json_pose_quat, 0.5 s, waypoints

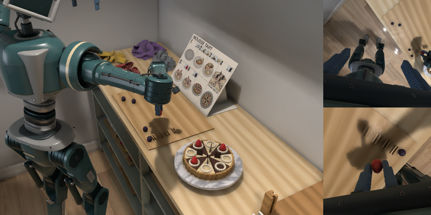R 271 -411 124, -1 -1 -100, -99 -14 1, 24. L 352 -18 520, 0 0 -100, 0 -100 0, 110. Base. Camera -751 -914 928, 74 36 -57, 43 -90 0
{"right": {"position": [0.271, -0.411, 0.124], "rotation": [0.005, 0.755, -0.656, -0.001], "gripper": 0.024}, "left": {"position": [0.352, -0.018, 0.520], "rotation": [0.000, 1.000, 0.000, -0.001], "gripper": 0.110}, "base": [0.000, 0.000, 0.000]}

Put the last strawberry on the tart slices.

{"right": {"position": [0.182, -0.592, 0.142], "rotation": [0.005, 0.736, -0.677, -0.001], "gripper": 0.023}, "left": {"rotation": [0.000, 1.000, 0.000, 0.000]}}
